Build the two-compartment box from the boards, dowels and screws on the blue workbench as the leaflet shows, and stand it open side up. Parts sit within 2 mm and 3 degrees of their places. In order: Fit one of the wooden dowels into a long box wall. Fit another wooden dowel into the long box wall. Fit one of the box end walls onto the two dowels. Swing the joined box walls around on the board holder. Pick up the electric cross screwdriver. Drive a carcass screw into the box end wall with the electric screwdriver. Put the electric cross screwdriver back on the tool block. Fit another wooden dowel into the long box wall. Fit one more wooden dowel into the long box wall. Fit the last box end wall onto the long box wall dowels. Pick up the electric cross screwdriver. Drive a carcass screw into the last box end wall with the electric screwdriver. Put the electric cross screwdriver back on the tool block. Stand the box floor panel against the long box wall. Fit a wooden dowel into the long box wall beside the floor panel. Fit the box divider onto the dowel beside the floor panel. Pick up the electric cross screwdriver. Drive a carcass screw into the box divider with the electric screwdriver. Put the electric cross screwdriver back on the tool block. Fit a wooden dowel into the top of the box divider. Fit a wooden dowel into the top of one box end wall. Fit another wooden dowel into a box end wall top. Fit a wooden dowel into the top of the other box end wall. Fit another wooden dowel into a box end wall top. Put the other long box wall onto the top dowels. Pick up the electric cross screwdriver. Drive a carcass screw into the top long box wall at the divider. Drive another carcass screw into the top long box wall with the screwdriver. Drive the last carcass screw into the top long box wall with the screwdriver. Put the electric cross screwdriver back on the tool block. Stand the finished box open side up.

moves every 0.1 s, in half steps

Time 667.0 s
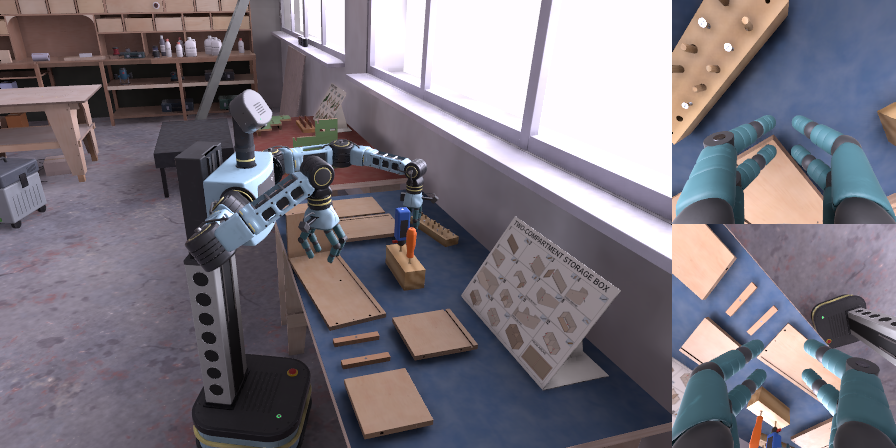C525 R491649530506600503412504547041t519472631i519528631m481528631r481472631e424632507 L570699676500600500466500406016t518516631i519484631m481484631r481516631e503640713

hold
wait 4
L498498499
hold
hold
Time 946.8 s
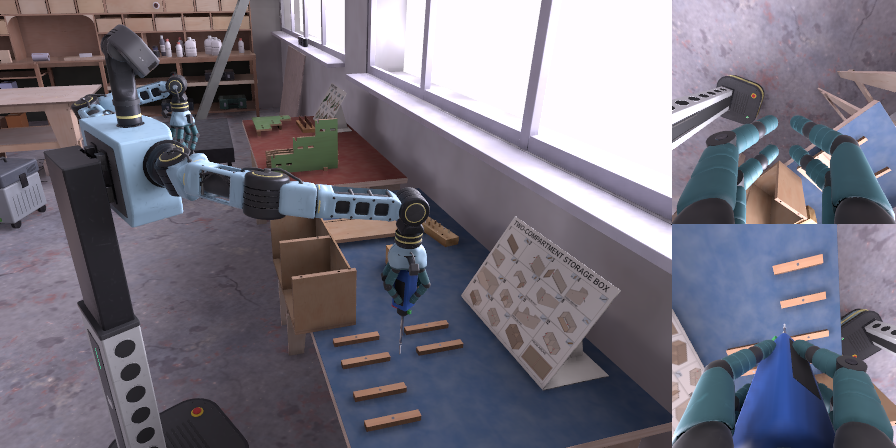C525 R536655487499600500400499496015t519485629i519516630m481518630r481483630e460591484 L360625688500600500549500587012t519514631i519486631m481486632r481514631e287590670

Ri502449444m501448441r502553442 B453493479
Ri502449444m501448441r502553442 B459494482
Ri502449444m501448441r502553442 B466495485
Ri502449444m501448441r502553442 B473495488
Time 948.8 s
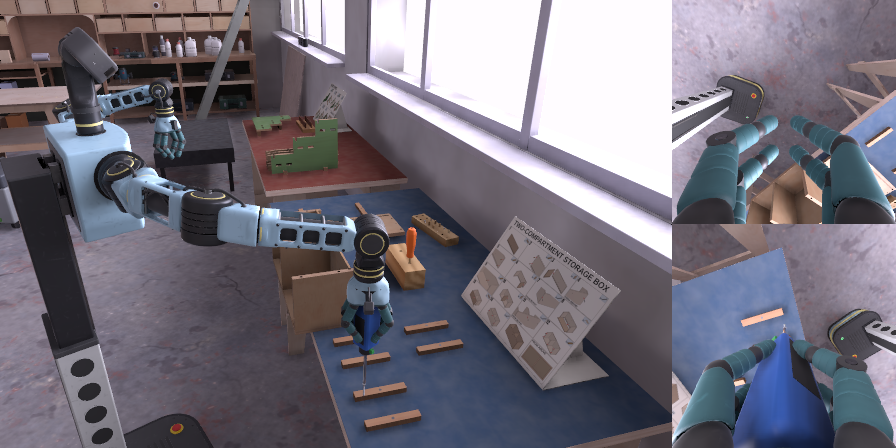C525 R514655457499600500400499503015t519485629i519516630m481518630r481483630e438591459 L353626670500600500556500583012t519514631i519486631m481486632r481514631e279590657

R474506527514506512500i502449444m502448440r502553441 L513474480503514490500t500514500i500486500m500486499r500514500
R452514551525514525500i502449444m502448440r502553441 L531446460507528479500m500487500
R430520574536518538500i502449444m502448441r502553441 L543418437510544469500
R415520586546522545500i502449444m502448441r502553441 L550398420514554466500m500496500
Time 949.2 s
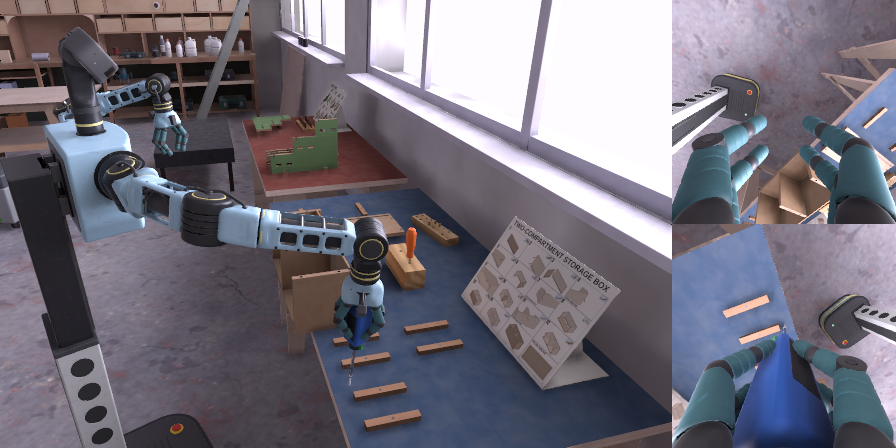C525 R508658464489599511401488508015t519485629i519516630m481518630r481483630e438592459 L358619665509600502565492576038t519527631i519473631m481474631r481526631e280589657

R409514592550522550500i502449444m502448441r502553441 L551386411516562466500
R409508592551522553500i502449444m502448441r502553441 L548380408519564465500
R411498593553520554500i502449444m502448441r502553441 L542376407521566466500
R412492591554520552500i502449444m502448441r502553441 L535374403523566469500
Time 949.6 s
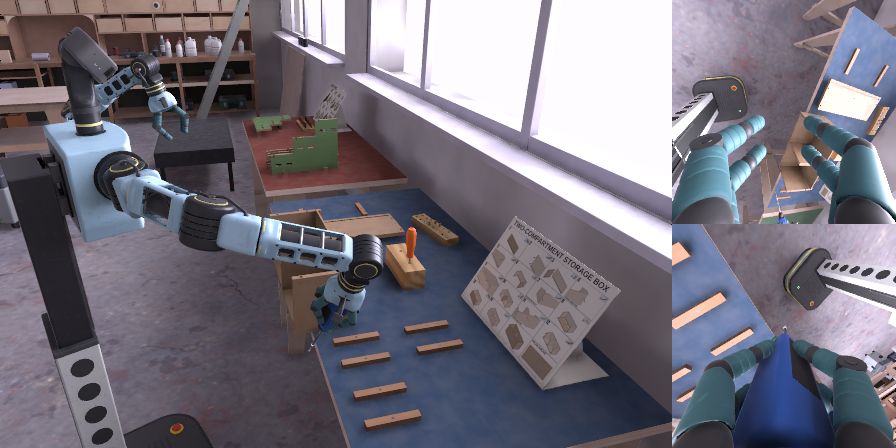C525 R494660479466585540410458512015t519485629i519516630m481518630r481483630e438594459 L367599650530595506583471547040t519528631i519472631m481472631r481528631e287588661

R413486589556520551500i502449444m502449441r502553441 L528372399527566471500e584464530
R415482586556520551500i502449444m502449441r502553441 L522374393528564474500
R418478583557520549500i502449444m502449441r502553441 L516376388531564476500e597432514
R417476585556522548500i502449444m502449441r502553441 L512380381532564479500e587412499
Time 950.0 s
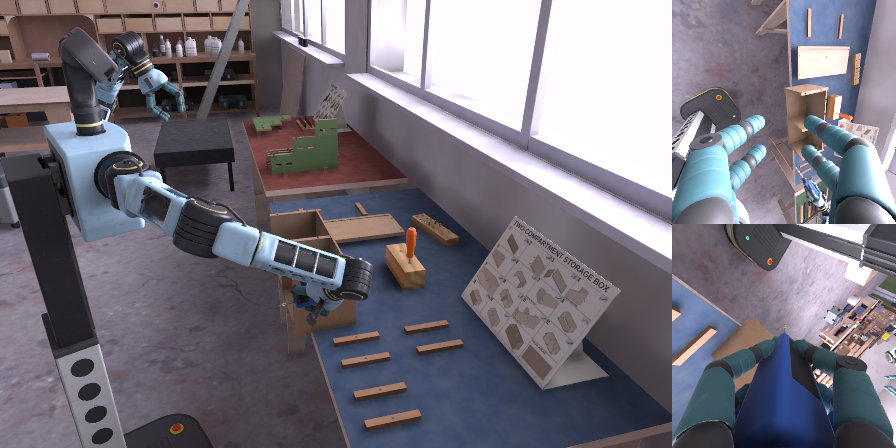C525 R480658495452557567427432504015t519485629i519516630m481518630r481483630e436596457 L372579633546589508588454510040t519528631i519472631m481472631r481528631e302581665

R415476588556524548500i502449444m502449441r502553441 L511386376537564482500e570392481
R408480593553526549500i502449444m502449441r502553441 L508392372539562483500e554380463
R398486599550524555500i502449444m502449441r502553441 L508398368543562484500e552380451
R386494604549522556500i502449444m502449441r502553441 L513404368543562487500e548382437
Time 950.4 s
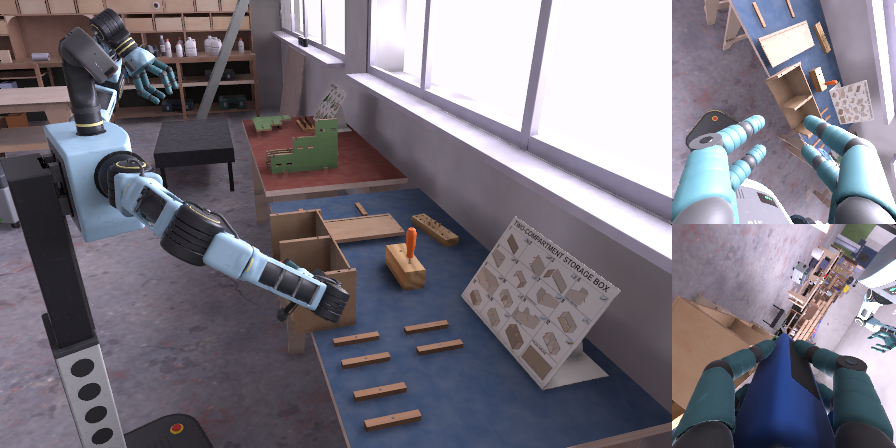C525 R466654510451520585447416490015t519485629i519516630m481518630r481482631e432597453 L374560613557582508580448469040t519528631i519472631m481472631r481528631e313562661

R377502604548516558500i502449445m502449442r502553441 L522410371543562487500e557392429
R374504598552514556500i502449445m502449442r502553441 L533412377544560490500e559400421
R378504586556510548500i502449445m502449442r502553441e528544536 L547406384545560488500e555406412
R387500577561510542500i502449445m502449442r502553441 L557398395549558490500e555414403
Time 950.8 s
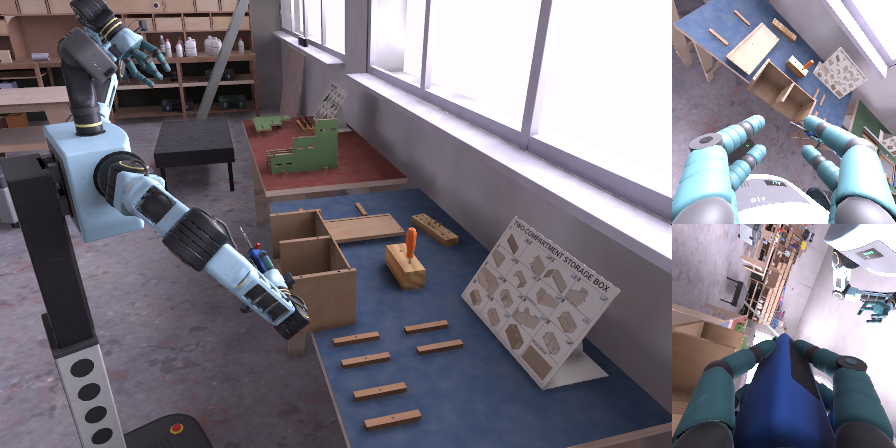C525 R447654527458480589473410467015t519485629i519516630m481518630r481482631e434601456 L380546592563577508560458432040t519528631i519472631m481472631r481528631e322545648

R400494571565512531500i502449445m502449442r502553441 L565388406551554489500
R413488569570516522500i502449445m502449442r502553441 L568384416553548490500
R428484570569520515500i502449445m502449442r502553441 L565388431553540490500
R437482573570524509500i502449445m502449442r502553441 L557400445549530493500
